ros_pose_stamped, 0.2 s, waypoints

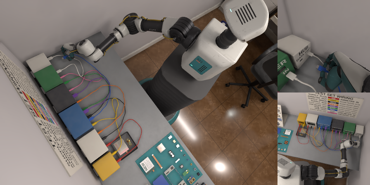R 401 -668 50, 41 -8 -91, -18 -98 0, 4, tips 19 33 106, 19 59 108, 6 45 62, -10 43 55, -22 42 51. Base. Camera 661 -114 1118, -34 -5 -94, -61 77 18
pose: {position: {x: 0.4007, y: -0.6680, z: 0.0503}, orientation: {x: 0.973, y: -0.086, z: 0.213, w: 0.021}}
gripper: {position: 0.0044}
thumb: {thumb_x: 0.0192, thumb_y: 0.0326, thumb_z: 0.1065}
index: {index_x: 0.0193, index_y: 0.0592, index_z: 0.1078}
middle: {middle_x: 0.0064, middle_y: 0.0449, middle_z: 0.0620}
ring: {ring_x: -0.0100, ring_y: 0.0434, ring_z: 0.0554}
little: {little_x: -0.0220, little_y: 0.0417, little_z: 0.0509}
base: {forward: 0.0000, left: 0.0000, turn_left: 0.000}

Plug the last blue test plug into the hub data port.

pose: {position: {x: 0.4274, y: -0.6753, z: 0.0435}, orientation: {x: 0.973, y: -0.086, z: 0.213, w: 0.021}}
gripper: {position: 0.0000}
thumb: {thumb_x: 0.0194, thumb_y: 0.0396, thumb_z: 0.1035}
index: {index_x: 0.0203, index_y: 0.0511, index_z: 0.1028}
middle: {middle_x: 0.0064, middle_y: 0.0449, middle_z: 0.0623}
ring: {ring_x: -0.0102, ring_y: 0.0420, ring_z: 0.0556}
little: {little_x: -0.0212, little_y: 0.0408, little_z: 0.0515}
base: {forward: -0.0001, left: -0.0008, turn_left: 0.001}
